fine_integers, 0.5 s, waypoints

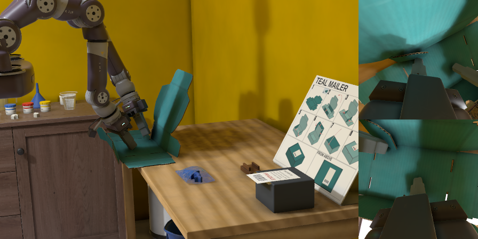R 467 -35 800, 50 19 -84, 36 -93 0, 0. L 539 73 814, 31 -34 -89, -58 -81 11, 0. Base. Camera 132 -2035 1322, 24 95 -21, 97 -26 -4
46711,-3490,80024,-28698,-5298,-8413,0,53938,7343,81432,27092,-8296,5933,0,0,0,0

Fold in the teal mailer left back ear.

46705,-3468,79081,-28735,-5322,-8298,45,52035,11411,82420,27039,-8330,5973,0,-5,-1,0
